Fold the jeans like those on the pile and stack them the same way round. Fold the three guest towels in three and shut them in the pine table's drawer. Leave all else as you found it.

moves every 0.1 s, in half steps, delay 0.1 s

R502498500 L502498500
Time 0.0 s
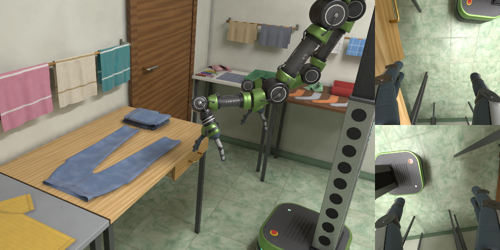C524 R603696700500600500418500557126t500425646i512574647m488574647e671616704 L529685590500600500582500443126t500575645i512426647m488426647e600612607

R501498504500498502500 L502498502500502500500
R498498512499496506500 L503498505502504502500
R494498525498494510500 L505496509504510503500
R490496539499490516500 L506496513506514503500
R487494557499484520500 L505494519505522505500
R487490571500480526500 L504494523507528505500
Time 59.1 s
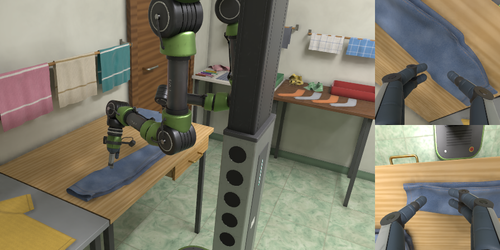C524 R483680629501600501456501410043t500470645i512530647m488529646e559618593 L425682559485594531503532405041t500530645i512471647m488471647e492620496

R503508514 L470504498513456500500
R500506513502500499500 L469504496513454500500
R501506515 L469504493515454499500
R503506514 L469504492512454498500
R503508514502502499500 L469504489512454498500
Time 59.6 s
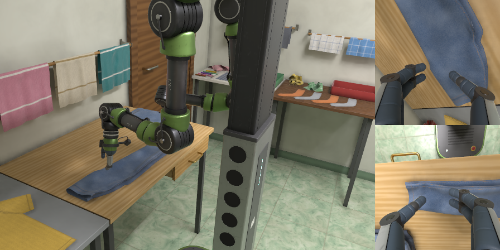C524 R483682632501600501456502410044t500469645i512530647m488530647e557618593 L418683559475591534532540414045t500531645i512469646m488469647e491620498

R503508514 L469504489512454496500
R503506514 L471504488512454496500
R503506514503500501500 L470504486512454496500
R502506512 L472504485510454497500
R502508512 L473504483509454495500
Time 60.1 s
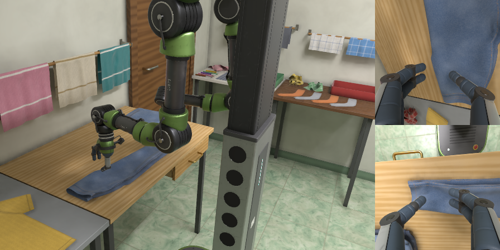C524 R483684635502600502455503411044t500469645i512530647m488530647e556618593 L411684557467589532557546432045t500531645i512469646m488469647e489620500

R500508513 L474504480509454495500
R501506515 L475504479508454494500
R501506515 L477504478508454494500
R501506515502500499500 L477504478508454494500
R501506515 L479504477508454494500
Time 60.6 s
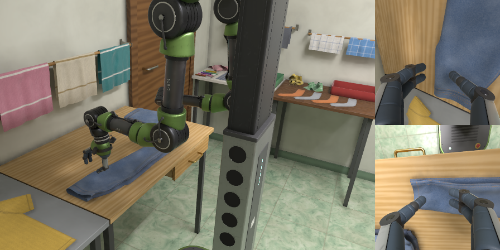C524 R483685638501600503455503411044t500469645i512530647m488530647e555619592 L406685553461588525577547457045t500531645i512469646m488469647e487620501

R503506514 L480504474507456492500
R503506514 L480504474507456492500
R502506512502502499500 L483504475509454491500
R502508512 L484504474506454490500
R503508514 L486504473506454490500
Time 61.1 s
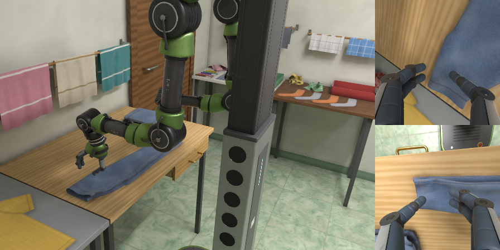C524 R483687641502600504455504411044t500469645i512530647m488530647e554619592 L401686548459590517589544485045t500531645i512469646m488469647e485620502

R503508514 L486504473505454488500
R501506515 L489504474507454487500
R501506515 L489504474507456487500
R501506515 L492504472507456487500
R501506515503500501500 L492504472504456487500
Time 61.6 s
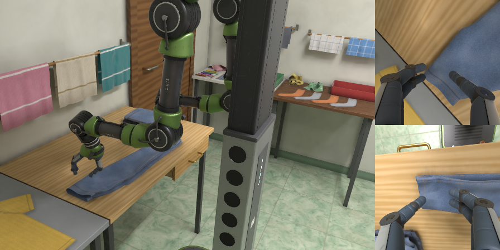C524 R483688644502600504455505411044t500469645i512530647m488530647e552619592 L398687543462592508592536516045t500531645i512469646m488469647e483620502

R502506512 L495504473504456487500
R502506512 L496502475506456486500
R502508512502500499500 L497502477505456484500
R501508515 L499502476505456484500
R501508515 L499502476504456482500
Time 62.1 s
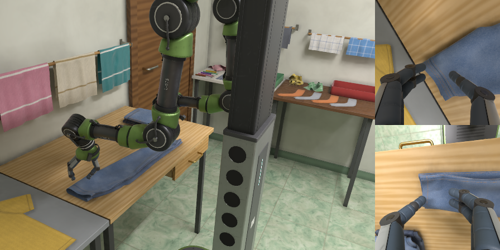C524 R483690647502600505455506411044t500469645i512530647m488530647e551619593 L397688538470595501586526545045t500531645i512469646m488469647e480619503

R503506514 L500500475507456483500
R503506514 L502498478507458483500
R502506512 L502498478507460483500
R502506512 L502498483504462482500
R502506512502502499500 L502498483505466484500
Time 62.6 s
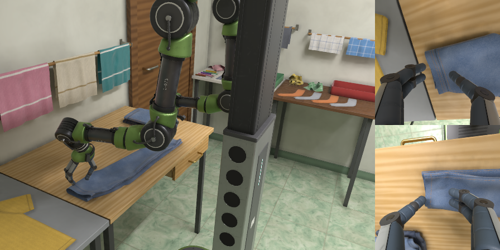C524 R483691650503600505455506411044t500469645i512530647m488530647e549619593 L397689533482598498571514569045t500531645i512469646m488469647e478619502

R501504511 L504498487505468484500
R501504511 L504498487504472487500
R502502508 L503496489504476487500
R504502507 L504496491503480489500
R503502505 L503496492502482490500
